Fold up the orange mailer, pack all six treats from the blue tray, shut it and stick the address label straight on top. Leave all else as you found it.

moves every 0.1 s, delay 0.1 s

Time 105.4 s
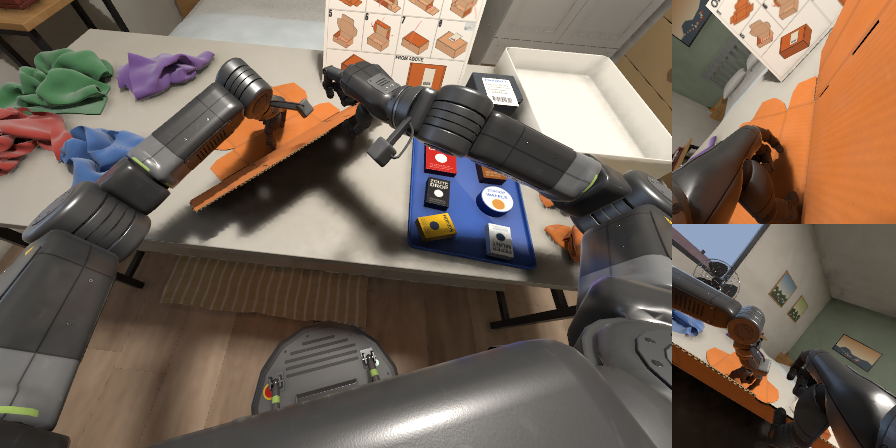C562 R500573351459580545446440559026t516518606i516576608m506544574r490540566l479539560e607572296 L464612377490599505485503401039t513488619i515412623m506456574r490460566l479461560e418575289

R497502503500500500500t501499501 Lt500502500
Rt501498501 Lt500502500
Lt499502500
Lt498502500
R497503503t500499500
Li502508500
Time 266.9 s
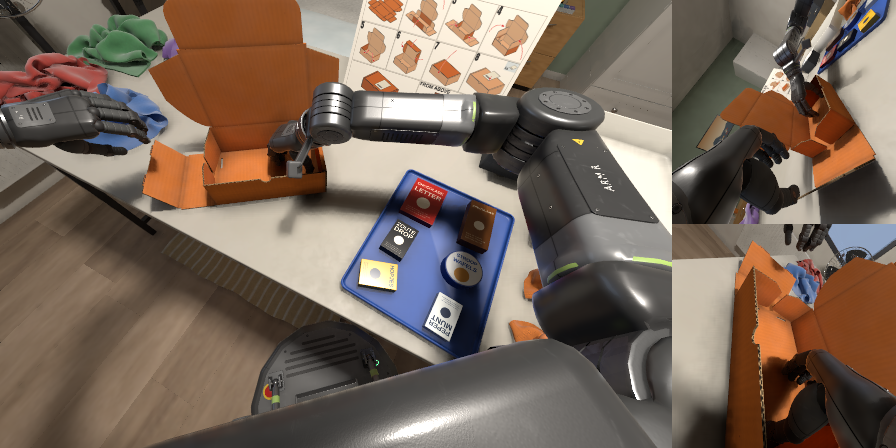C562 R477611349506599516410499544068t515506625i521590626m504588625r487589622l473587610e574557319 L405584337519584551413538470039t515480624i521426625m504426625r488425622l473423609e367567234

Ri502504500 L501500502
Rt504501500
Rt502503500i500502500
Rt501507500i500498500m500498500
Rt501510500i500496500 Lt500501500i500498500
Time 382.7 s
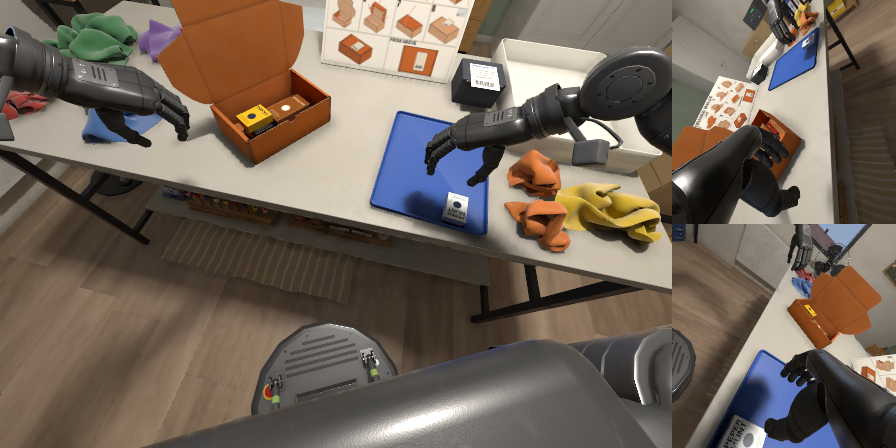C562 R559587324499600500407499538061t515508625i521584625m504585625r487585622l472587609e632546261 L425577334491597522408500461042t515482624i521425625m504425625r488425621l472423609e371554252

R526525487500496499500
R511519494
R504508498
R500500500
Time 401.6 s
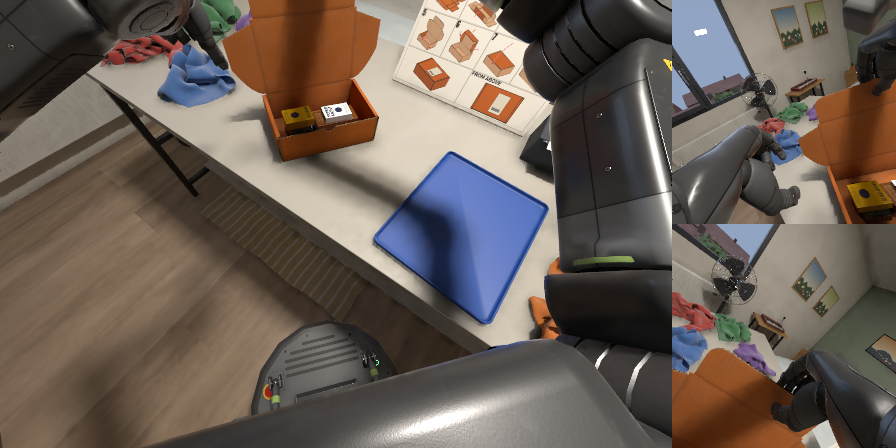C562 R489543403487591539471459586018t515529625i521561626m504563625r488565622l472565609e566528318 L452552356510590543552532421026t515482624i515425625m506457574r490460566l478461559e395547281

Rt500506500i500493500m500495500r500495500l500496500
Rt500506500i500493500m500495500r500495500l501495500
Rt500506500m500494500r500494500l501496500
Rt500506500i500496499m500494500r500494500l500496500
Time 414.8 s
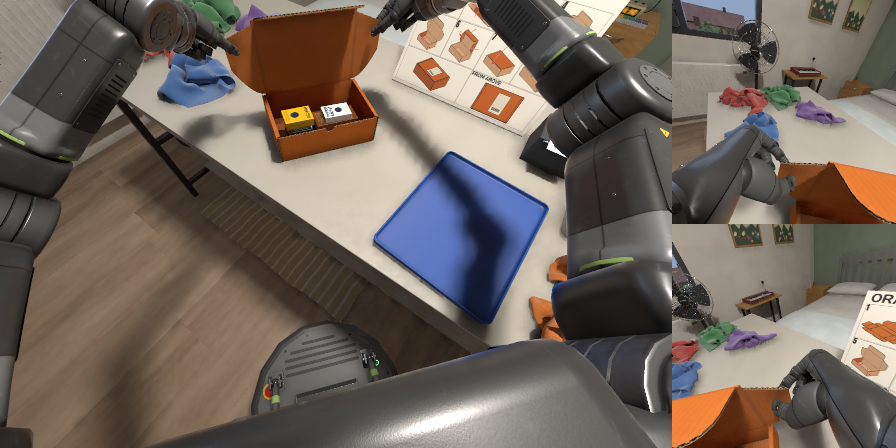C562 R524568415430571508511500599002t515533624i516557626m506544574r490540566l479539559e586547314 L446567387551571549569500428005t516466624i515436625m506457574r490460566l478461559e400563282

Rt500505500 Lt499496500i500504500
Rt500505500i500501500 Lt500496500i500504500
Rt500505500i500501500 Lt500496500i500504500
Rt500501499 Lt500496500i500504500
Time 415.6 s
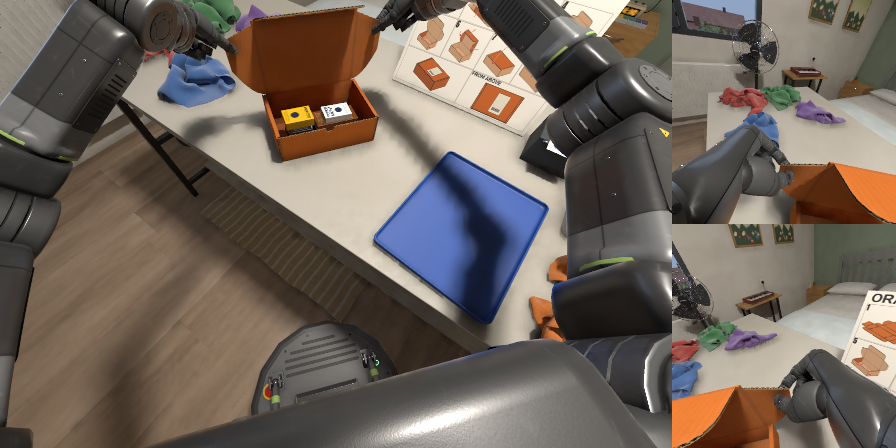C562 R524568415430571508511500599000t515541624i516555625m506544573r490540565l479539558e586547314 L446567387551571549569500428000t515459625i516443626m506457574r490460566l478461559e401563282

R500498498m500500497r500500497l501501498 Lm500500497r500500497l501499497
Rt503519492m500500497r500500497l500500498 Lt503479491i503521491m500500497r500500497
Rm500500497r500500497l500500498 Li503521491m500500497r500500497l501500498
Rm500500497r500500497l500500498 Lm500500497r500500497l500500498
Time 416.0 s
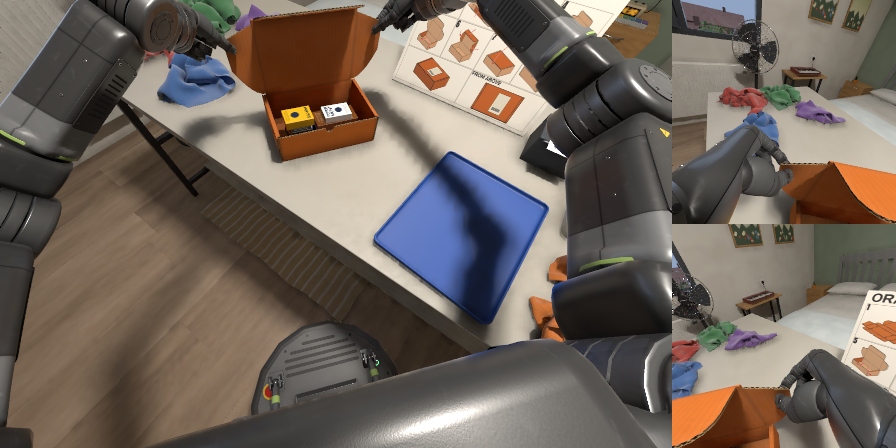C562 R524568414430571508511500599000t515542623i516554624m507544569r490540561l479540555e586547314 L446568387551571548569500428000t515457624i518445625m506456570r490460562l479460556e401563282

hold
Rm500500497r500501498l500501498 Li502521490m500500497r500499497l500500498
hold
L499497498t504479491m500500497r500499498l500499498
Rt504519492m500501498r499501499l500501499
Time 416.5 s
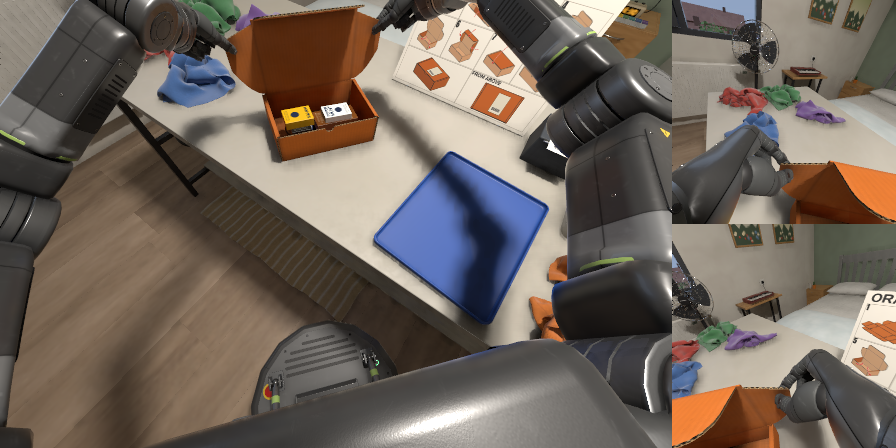C562 R524568414430571508511500599000t515542623i516554624m507544565r491540558l479540552e586547314 L446567387551571549569500428000t515457624i517445625m506456566r491459558l479460553e401563282

Lm500499498r499499499
hold
Rr500501499 Lm500499499r499499499l500499499
hold
R500498496500502500500 L501498496500498500500
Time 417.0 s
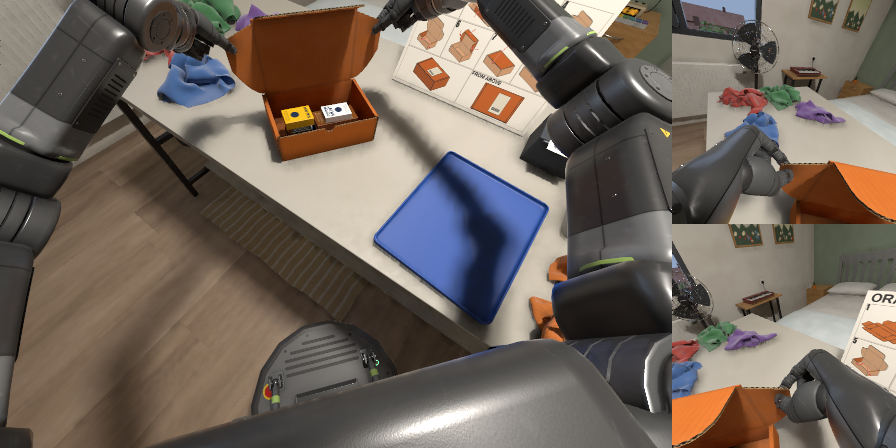C562 R524568414430571508511500599000t515542623i516554624m507545563r490542556l478541551e586547314 L446567387551571548569500428000t515457624i517445625m506455563r490458557l478459551e400563282

R501498490500506500500 L504498491500494500500
R500499484500511500500 L509498488501490500500
R496499482500514500500 L512498488501486500500
R493499481500515500500 L516499488500484500500
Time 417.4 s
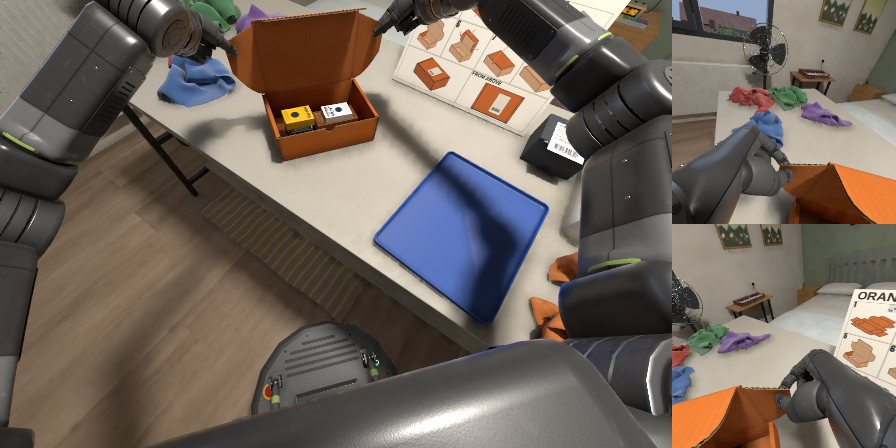C562 R525568411431571515522500598000t515542623i516555625m507545563r490542556l478541551e591546311 L448567384545571554576500436000t514457624i517445625m506455563r490458556l478458551e401564282

R490499479500515500500 L519499488500485500500
R487500478499515501500e504492497 L522499489500485499500t507482492r500499499e522497512
R484499477499516502500 L525500489500484498500e527496514
R483499479498517504500 L525500491501483496500
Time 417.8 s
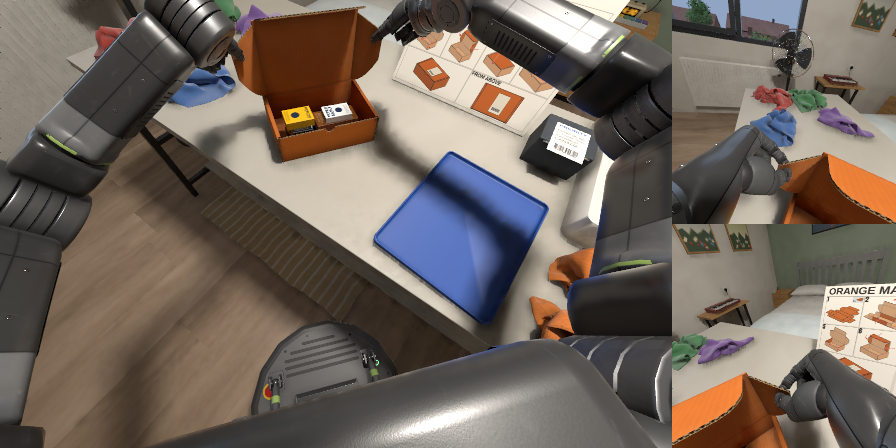C562 R523568404436570530543501590000t516543623i516555625m507545563r490542556l478541551e596543308 L453567380532571563589499455000t514455623i517443626m506455563r490457556l478458551e407564286

R483500482497517506500 L524501494502483494500
R482501485496517507500 L522501497502483492500
R482501487496517507500 L521501499501483491500
R483501489497513505500 L517501500500487493500
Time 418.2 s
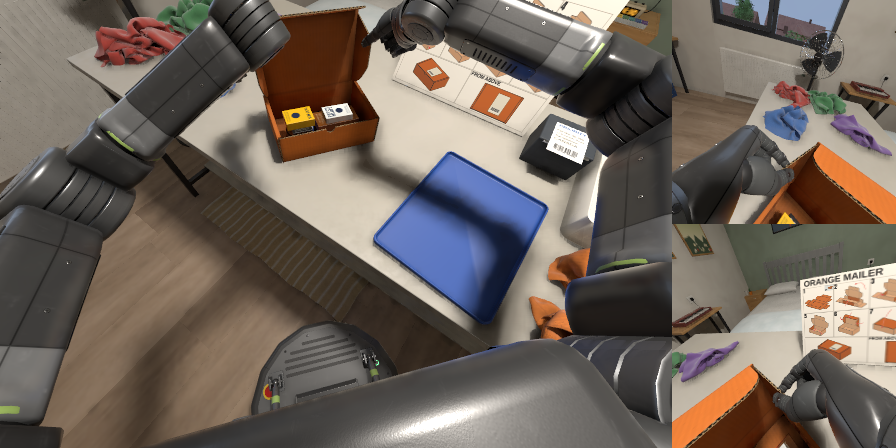C562 R518568399440567544564508576000t518542624i516555625m507545563r490542556l478541551e594542310 L461568379521567571597492478000t516457624i517444625m506455563r490457556l478458551e419564291

R488500493498506503500t500519492r500501499 L510500500500493497500
hold
hold
Rt499519492 L503499500500502499500
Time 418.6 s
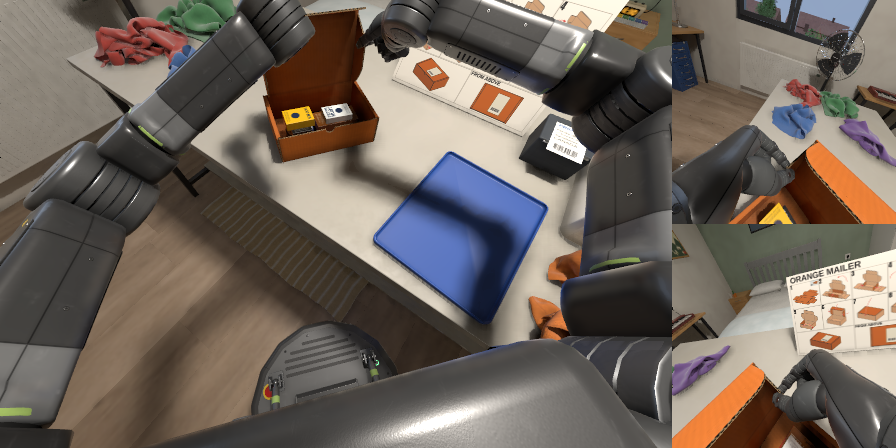C562 R516569397442565549572512569000t518541624i516556625m507545563r490543556l478541551e590542312 L464568379516566573599488489000t517458624i517444625m506455563r490457556l478458551e427564293

R494500496 L503500499
R495504490501498501500 L507504493503502500500
R497510483504498502500 L511509487505502501500
R500516478507498503500 L512515482508502502500t502479490e494516494
R502521477510497504500t498519492 L511520480510502503500e491519492
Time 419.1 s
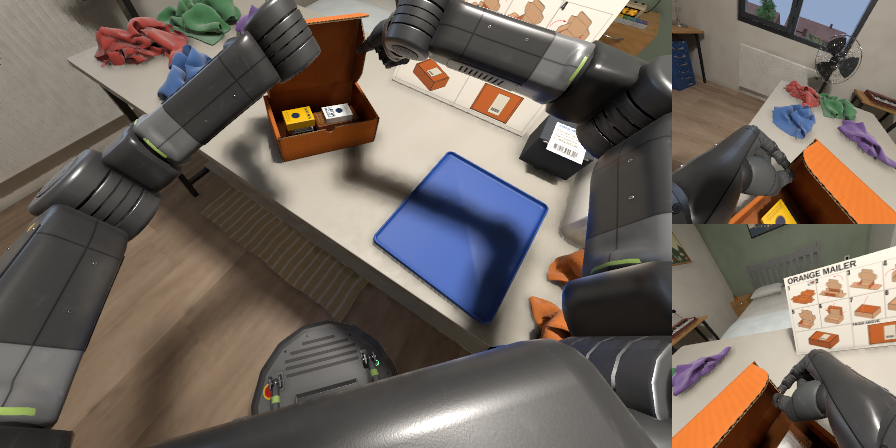C562 R517571394442562552572510569000t518541624i516556625m507545563r490543556l478541551e592544311 L466570376515563576599490488000t517458624i517444625m506455563r490457556l478458551e426566293

R503525478511496504500 L509524480511503504500
R503528480511495504500e518521487 L508527481511504504500
R502530483511495504500 L506529484512505504500
R502532486511495504500 L504531486512506504500
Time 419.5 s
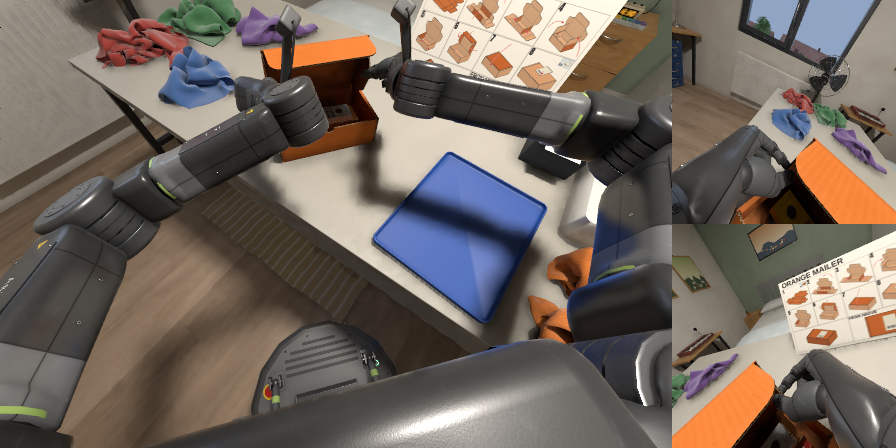C562 R520579387437549560570501572000t516541624i516555625m507545563r490543556l478541551e601551306 L468579369513550586599499486000t516459624i517444625m506455563r490457556l478458551e421575290

R502533489511494503500e511534486 L502532488511506505500
R501531491510494502500e509535486 L502530490509505504500e493527484
R500521494506496501500 L502519494506504502500e498521488
L502508497
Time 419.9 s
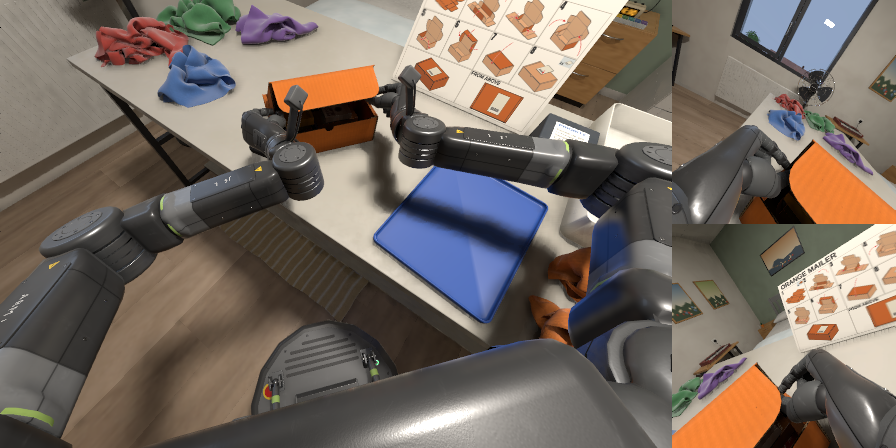C562 R522589383432537564566492575000t515540624i516555624m507545563r490543556l478541551e606563300 L468589364514537592598508481000t516459624i517444625m506455563r490457556l478458551e417584284

R496503498 L502501499500502500500
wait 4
R497502499t500511496i502489496 L501500499t501488496i501511496
R497501499t499500500i500499500e500504498 L500499499t501500500i500501500e501505497
R498500499t500499500i500501500e500506498 L500499499498502500500t500501500i500499500e502508496
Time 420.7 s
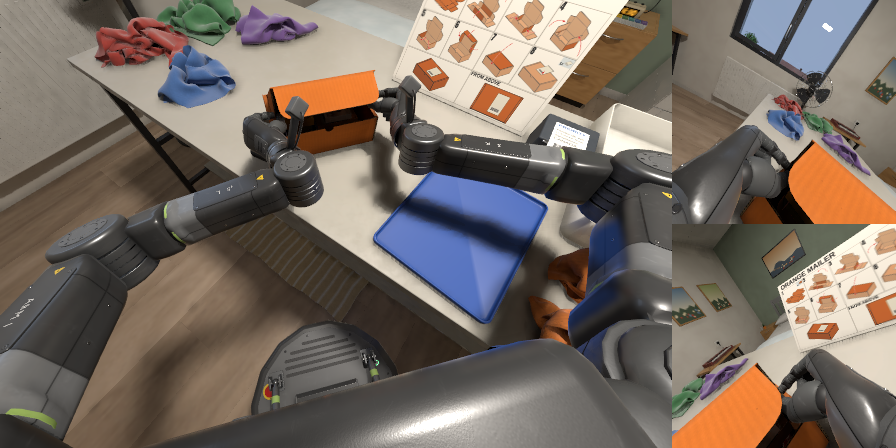C562 R522590383432535564566491575000t515540624i516555625m507545563r490543556l478541551e606565299 L468590364515535592598509481000t516460625i516444625m506455563r490457556l478458551e417587282

R498500500t500499500i500502500e500506498 L500499499t500501500i500498500e502508496
R499499501t500499500i500502500e500505498 L499498500499501499500t500501499i500498499
R500498500t500498500i500502500e500504498 L498497500499500499500t500502500i500498500
R500497500499500500500t500490500i499509500m500498503r500500503l500500502e500504498 L498497499t499511499i499491500m500501504r500501504l500501503
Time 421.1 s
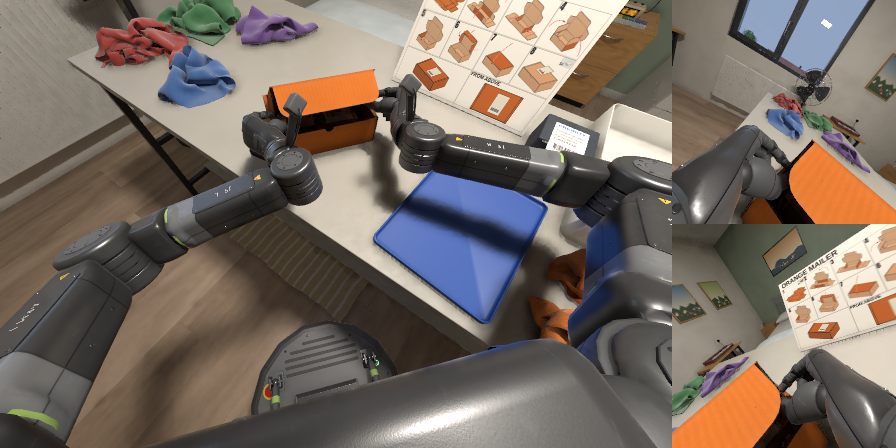C562 R522590383431536563565492576000t515538625i516559625m507545563r490543556l478541551e606567298 L468589364516537592598508480000t516462624i517441625m506455563r490457556l478458551e417589280

R501496499498500499500t500488500i499513500m500499504r500499503l500499503e502502498 L497496497499500500500t499513500i499487500r500501503
R507488497496499498500i499510500m500499507r500498507l500498506 L495489492497502499500i499491500m500501508r500502507l501502506
R513481494494497497500i500503500r500499504 L493482486494503499500i499497500m500500505r500501504l500501503e491500497
R518474495493494495500i500498500m500500506l500500503 L488475484491506499500m500500506l500500503e487501494
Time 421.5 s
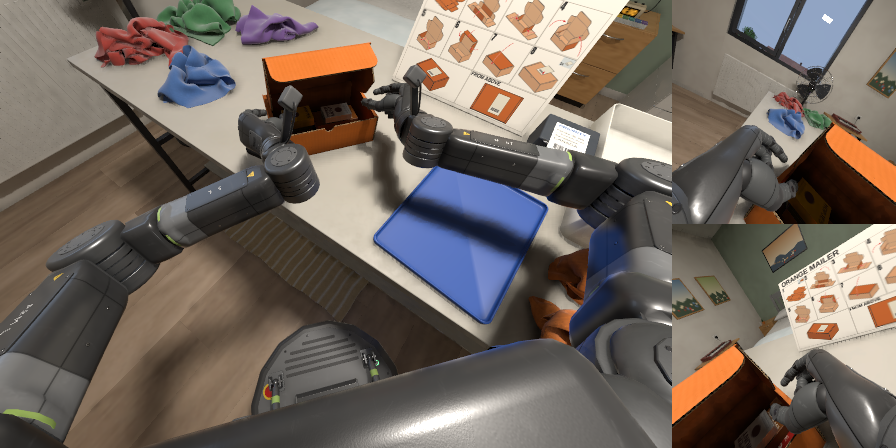C562 R524588382431540561564494576016t515526625i515571625m507543569r490541561l478540556e608567297 L467587362518540590597506478016t515474624i516430625m506457569r490459561l478460556e416589280

R521474497492491494500m499500504r500500502l501500502 L483475485490509499500m500500502r500500502l500500502
R524473502491488493500 L477474488489511499500m500500502r500500502
R523474505491487494500m500500502r500500502 L477475490489512499500m500500502r500500502
R515481504494491496500r500500502l500500501 L484482493493509499500r500500502l501500501
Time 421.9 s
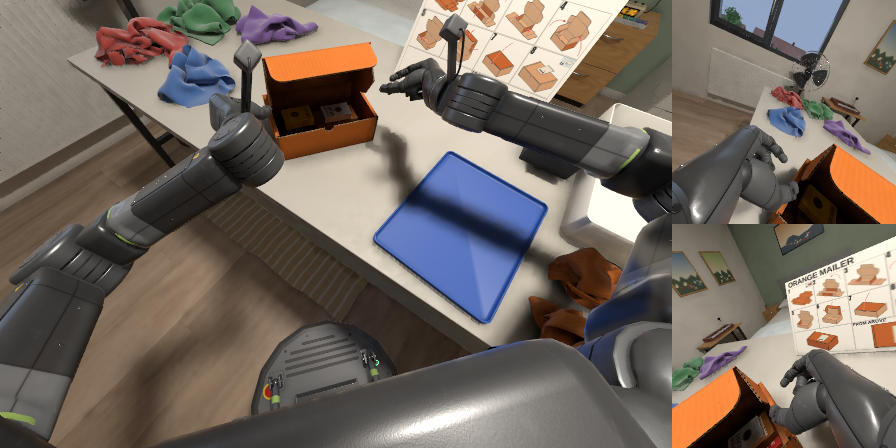C562 R533578382428552546553499585016t515525625i515569625m506543573r490541564l479539558e615556292 L460577356529552580594501465017t515475624i515430625m507457573r490459564l478460558e408587278

R506492500 L493492496497504500500
hold
Rr500499501 Ll500501501
L500499499
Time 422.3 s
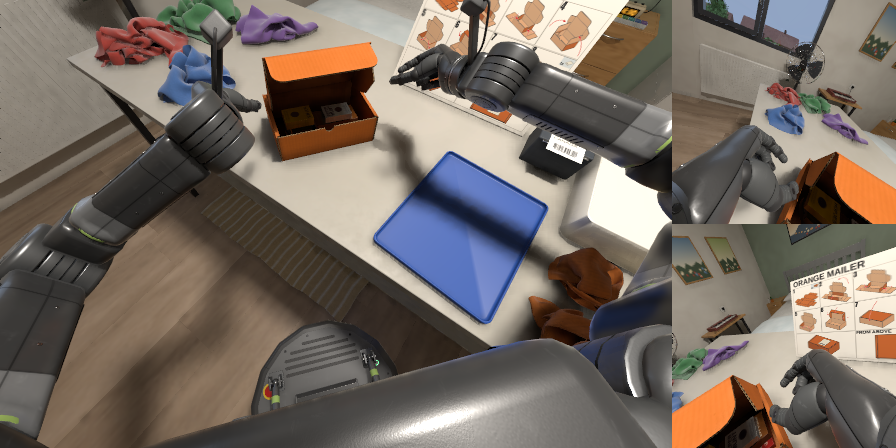C562 R536575382427556540548501588016t515525625i515569625m507543574r490541565l479539559e618552289 L458574355534556576591499460017t515475624i515430625m507457574r490459565l479460559e403584276

hold
hold
L500500499
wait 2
L499499499
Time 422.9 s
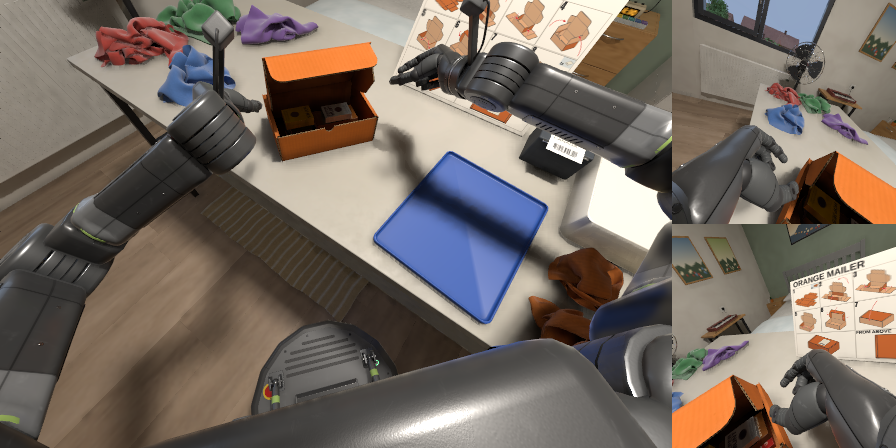C562 R535575382427556540548501588016t515525625i515569625m507543574r490540566l479539559e618552289 L458574355534556576592499460017t515475624i515430625m507457574r490459566l478461560e403584276

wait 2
R499492500501495494500 L496494498498505505500
R500486501502491488500 L494489497495510511500e486482500
R500482502502489485500 L493486496494513514500
R500484501502489485500 L493487496493513514500
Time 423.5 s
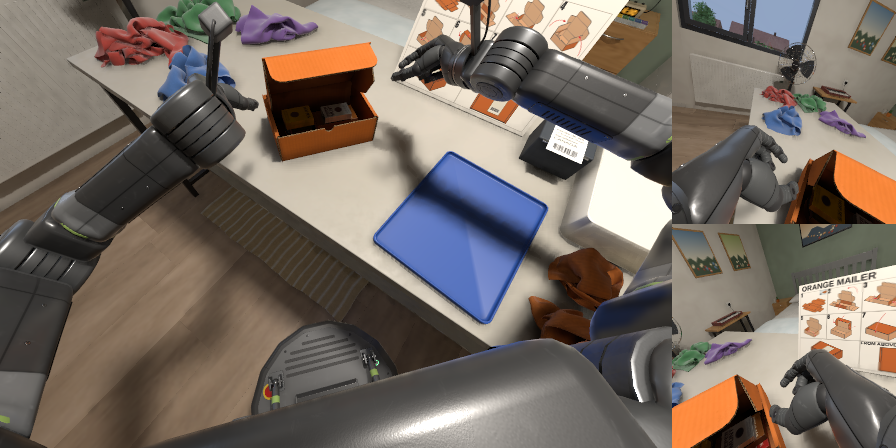C562 R536572383430562535541495591016t515525625i515569625m507543574r490540566l479539559e617551290 L457572355534562570587506452017t515475624i515430625m507457574r490459566l478461560e401581276

R500484501502489485500 L493488497493513513500
R500484501503489485500 L494487497494513513500
R500483501503489485500 L494487497494513514500
R500483501502489485500 L494487497494513514500
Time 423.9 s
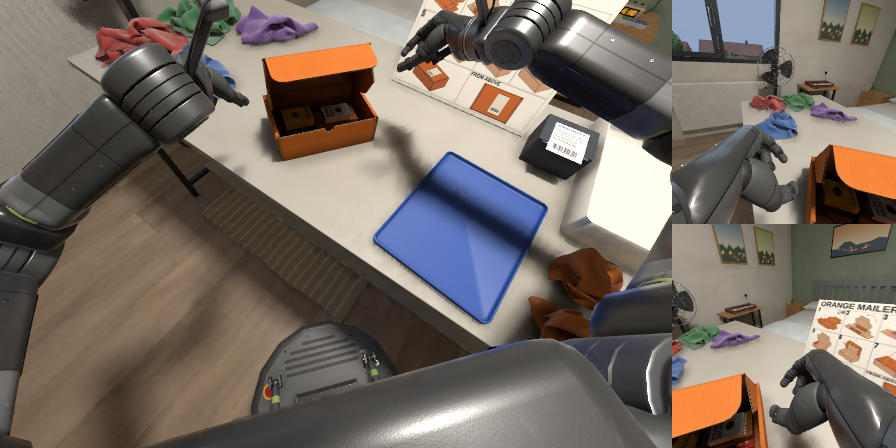C562 R536567383440575527524485596016t515525625i515569625m507543574r490540566l479539559e616546292 L454568353533575557575517436017t515475624i515430625m507457574r490459566l478461560e395573276

R500483501502488484500 L493487497493513514500
R499484501502488485500e492487507 L494488496493513513500e491478500
R499484501503489485500e492485507 L494487496494512513500
R500484501503489485500e491488508 L494487496494512514500
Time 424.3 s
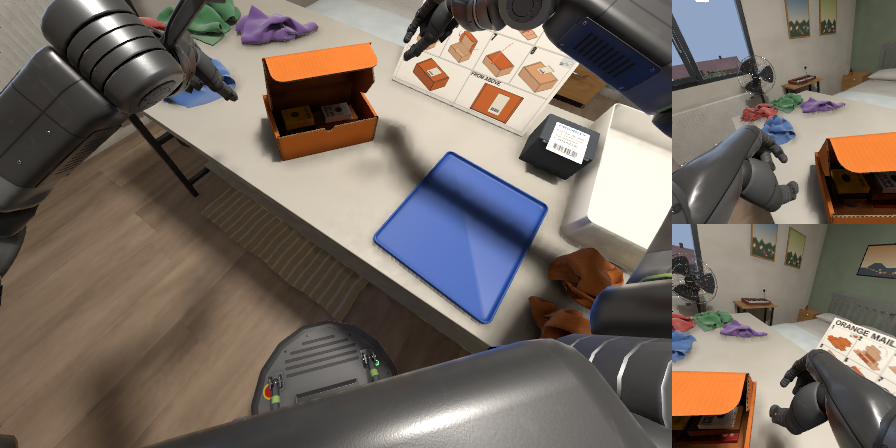C562 R537561384452585520506480598016t515525625i515569625m507543574r490540566l479539559e613542294 L452564352527585546560522423017t515475624i515430625m507457574r490459566l478461560e392565276

R499483501503489485500 L495487497494513514500
R499485501502490486500 L495489497494512513500
R499489500501493491500 L496492498496508508500
R500495499501497496500
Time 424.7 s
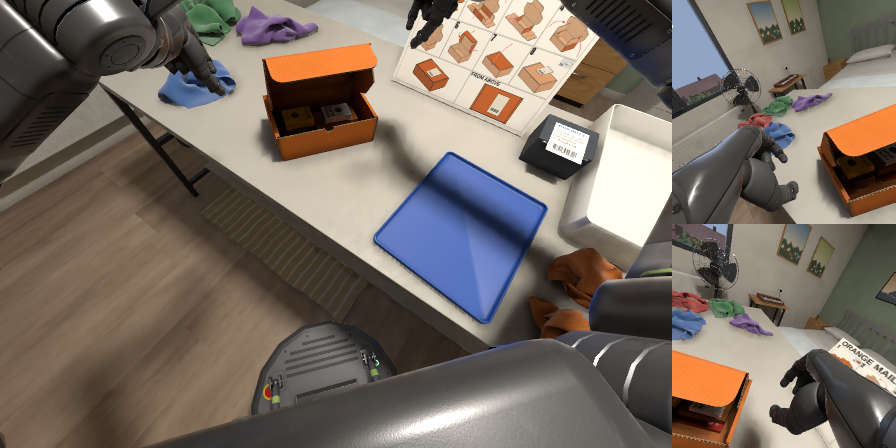C562 R537555385469593517485477596016t515525625i515569625m507543574r490540566l479539559e610537297 L450560351516593533539525411017t515475624i515430625m507457574r490459566l478461560e390557276

hold
hold
hold
Rt500498500i500502501
Rt499491501i500510502m499501511r500499505l500499501
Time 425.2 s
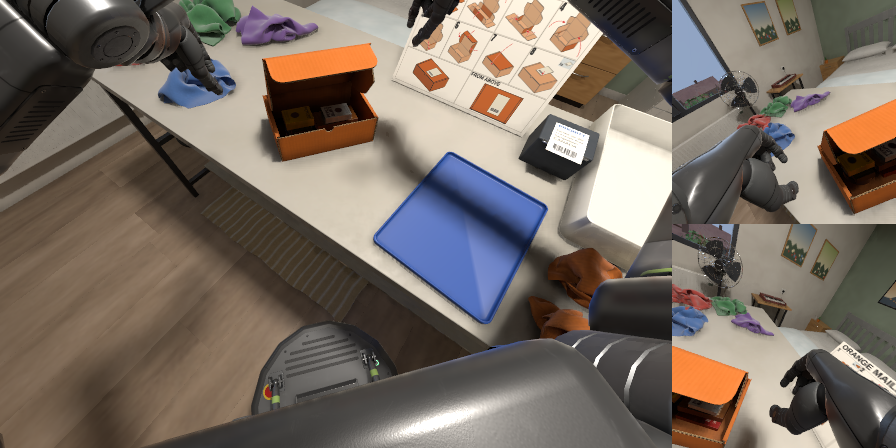C562 R538555385470594517483477596016t515525625i515569625m507543574r490540566l479539559e609537298 L450560350515593532537525411017t515475624i515430625m507457574r490459566l478461560e390556276

Rt499478502i502523502m498510532r499502527l501497515
Rt500473500i503530499m497538547r496528550l499509538
Rt501473497m498559537r496561548l494542546
Rt501483496i504514497m500552517r498558527l492562528
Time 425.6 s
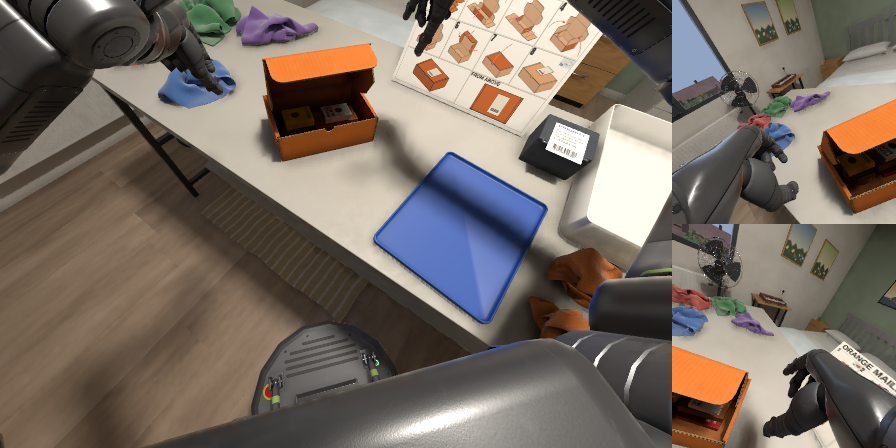C562 R538555385470594517483477596065t515501626i517597627m504565618r488552608l479540588e609537298 L450560350515593532537525411017t515475624i515430625m507457574r490459566l478461560e390556276

Rm501526503r501539504l495550506
Rm500509499r501516498l499526494
hold
Rt500499500l500505497
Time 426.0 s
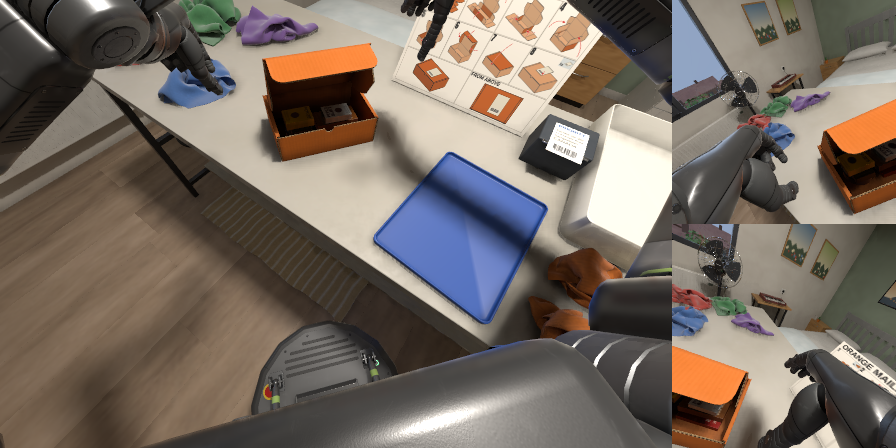C562 R538555385470594517483477596096t515489623i521606624m504604626r488604622l472598605e609537298 L450560350515593532537525411017t515475624i515430625m507457574r490459566l478461560e390556276

Rm500501500l500503498
Rl500502499
Rl500500501
hold
Rl500501500
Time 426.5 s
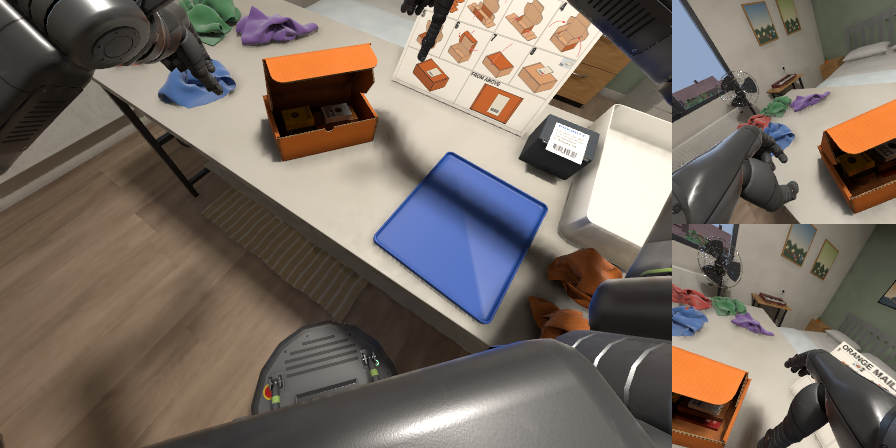C562 R538555385470594517483477596096t515488623i521606624m504606625r487606622l472604602e609537298 L450560350515593532537525411017t515475624i515430625m507457574r490459566l478461560e390556276

R498499498t500507501i500494501m500498500r500498500l500499501
R489499498500500498500t500513501i500488501m500492500r500493500l500495503
R478498498499499496500t500516501i500485501m500488500r500488500l500492504
R470497498499498495500t500514500i500488500m500488500r500489500l500490504
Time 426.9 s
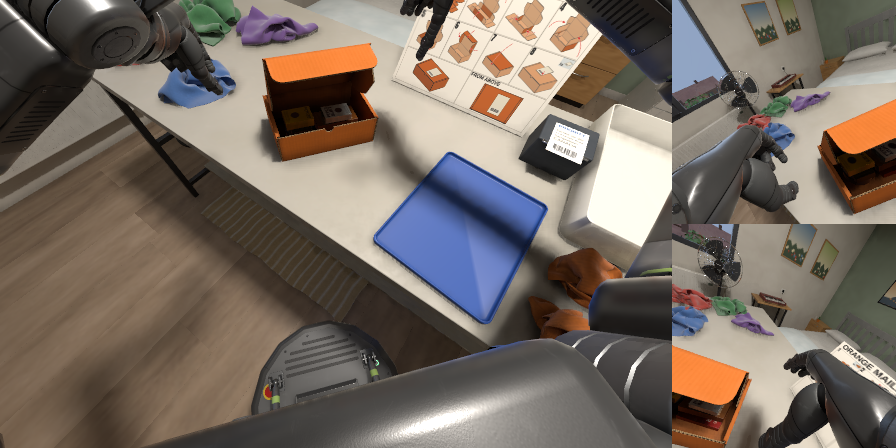C562 R536555385471594517483477596092t515494624i521599625m504603625r487603622l472601604e609537298 L450560351515593532537525411017t515475624i515430625m507457574r490459566l478461560e390556276

R469498497499498495500t500513500i500488500m500488500r500489500l500492503
R470498497499498495500t500506500i500495500m500488500r500488500l500492502
R471498497499498495500t500505500i500495500m500489500r500489500l500491501e477488514
R471497497500498495500i500496500m500495500r500495500
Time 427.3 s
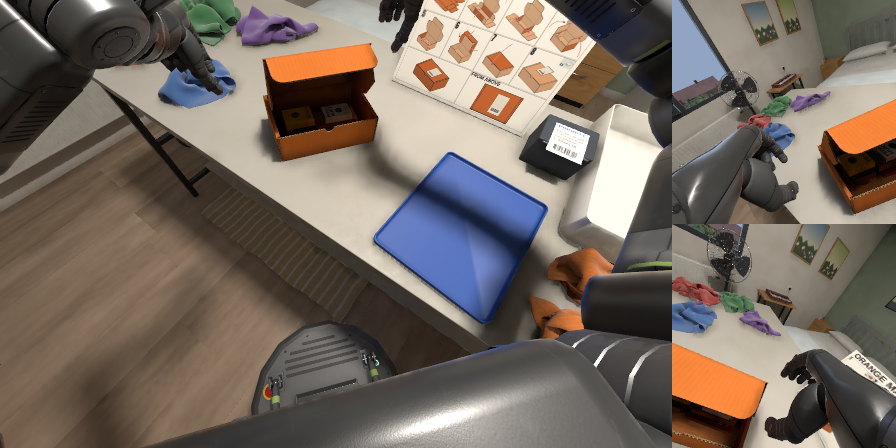C562 R525555384477596515479480596060t515510624i521584625m504587625r487588622l472589609e601534305 L450560350515593532537525411017t515475624i515430625m507457574r490459566l478461560e390556276

R471497496500498495500i500499500m500501500r500497500
R471498497499498495500t500510500i500495500m500499500
R471498498499498495500t500501500i500499500m500499500
R470498497499498494500t500507500i500495500m500496500
